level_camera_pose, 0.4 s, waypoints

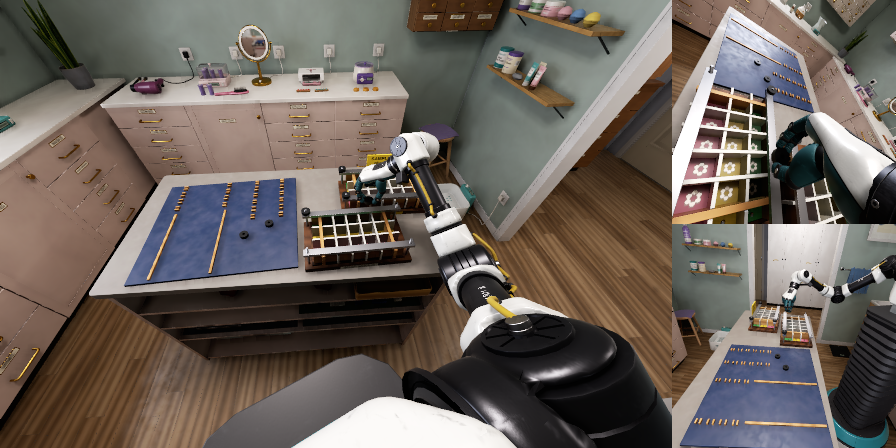R 102 520 568, -2 100 0, -93 -2 37, 21, tips 15 28 124, 23 64 125, 6 65 125, -10 43 56, -22 41 51. Base. Head -26 48. Camera 674, 0 75 67, 100 0 0
R526630392498600500407498537021t500500500i500500500m500500500r500500500l500500500 B500500500 E500500

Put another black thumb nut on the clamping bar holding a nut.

R550629401498600501411498546007t500516495i499493498m500491496r499500500l500500501
